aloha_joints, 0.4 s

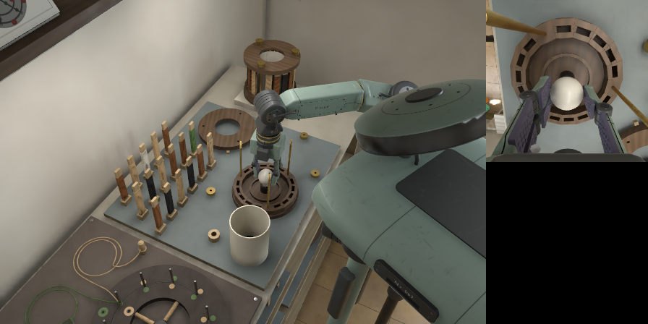R joints 70 111 -62 134 -56 94 127, 518 26 963, 0 0 -100, 85 53 0, 44. Torso joints 601. Base. Camera -141 603 1916, 56 -42 -72, -60 -80 0
[1.230, 1.939, -1.085, 2.332, -0.973, 1.633, 2.224, 0.36, 0.601, 0.000, 0.000, 0.000]

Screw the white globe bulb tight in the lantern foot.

[1.251, 1.971, -1.091, 2.335, -0.959, 1.604, 2.491, 0.33, 0.601, 0.000, 0.000, 0.000]
